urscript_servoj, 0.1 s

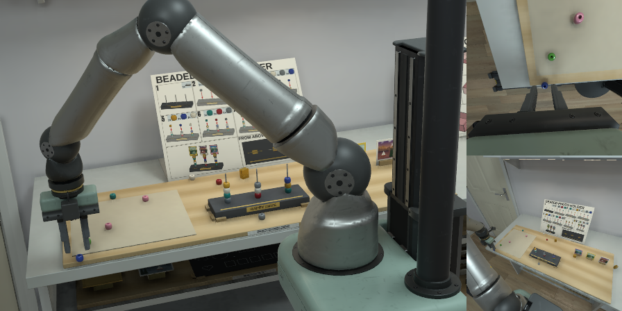R joints 16 40 -16 99 15 43 48, 515 -255 50, 0 0 -100, -100 -3 0, 28. Torso joints 492. Base. Camera 416 990 682, -18 -92 -36, -97 22 -6
servoj([0.2862, 0.6977, -0.2806, 1.7249, 0.2657, 0.7541, 0.8392])
rq_move(189)
set_torso([0.492])
set_base([0.000, 0.000, 0.0000])

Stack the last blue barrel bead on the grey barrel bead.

servoj([0.2923, 0.7226, -0.2725, 1.7297, 0.2743, 0.7257, 0.8320])
rq_move(206)
